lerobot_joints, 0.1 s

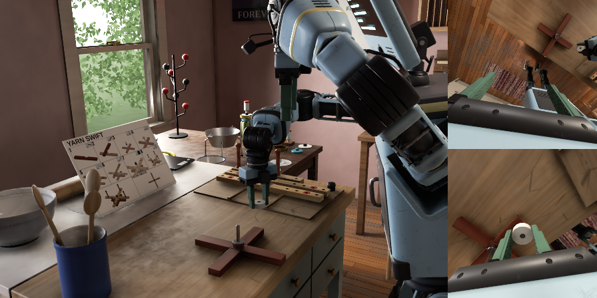R joints 101 22 -100 97 -88 81 -56, 432 -63 103, -1 0 -100, -75 -66 1, 39. L joints 150 53 -96 105 131 -114 60, 307 272 464, 0 0 -100, 0 -100 0, 110. Torso joints 513. Base. Camera 212 1215 645, 24 -93 -27, -97 -24 -3
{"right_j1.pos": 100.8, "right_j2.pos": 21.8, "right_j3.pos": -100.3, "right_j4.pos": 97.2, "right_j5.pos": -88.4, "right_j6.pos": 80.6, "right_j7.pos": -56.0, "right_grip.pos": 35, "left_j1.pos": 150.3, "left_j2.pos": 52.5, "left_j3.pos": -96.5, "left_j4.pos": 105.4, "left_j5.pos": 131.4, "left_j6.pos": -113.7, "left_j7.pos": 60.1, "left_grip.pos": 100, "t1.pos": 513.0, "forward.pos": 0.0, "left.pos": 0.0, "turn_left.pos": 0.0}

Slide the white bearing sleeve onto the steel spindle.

{"right_j1.pos": 100.8, "right_j2.pos": 13.4, "right_j3.pos": -98.7, "right_j4.pos": 88.4, "right_j5.pos": -87.0, "right_j6.pos": 81.9, "right_j7.pos": -56.5, "right_grip.pos": 26, "left_j1.pos": 150.4, "left_j2.pos": 52.6, "left_j3.pos": -96.4, "left_j4.pos": 105.4, "left_j5.pos": 131.4, "left_j6.pos": -113.7, "left_j7.pos": 60.1, "left_grip.pos": 100, "t1.pos": 513.0, "forward.pos": -0.2, "left.pos": -0.1, "turn_left.pos": 0.0}
